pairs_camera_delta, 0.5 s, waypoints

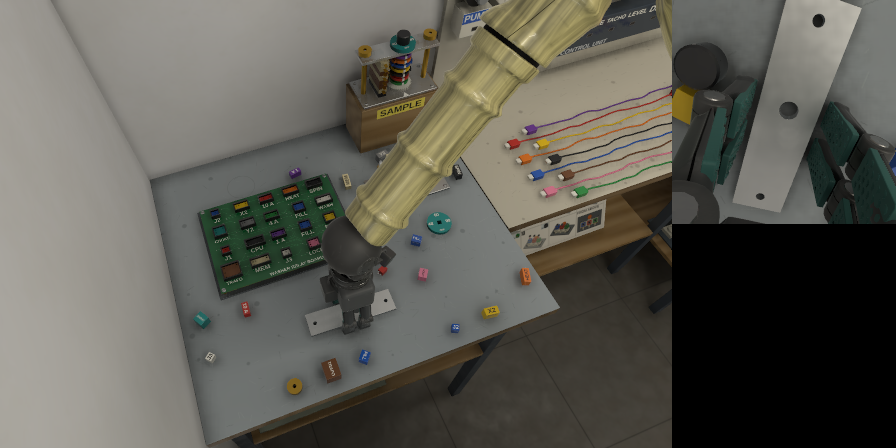R 27 155 898, 2 54 84, 31 79 -52, 51. Base. Camera 1679, -2 -54 -84

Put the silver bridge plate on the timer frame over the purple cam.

position x=+0 y=-7 z=-10 rotation rx=+0.1 ry=-0.1 rz=+0.0 grip=-19 | base forward=+0 left=+0 turn_left=+0.0
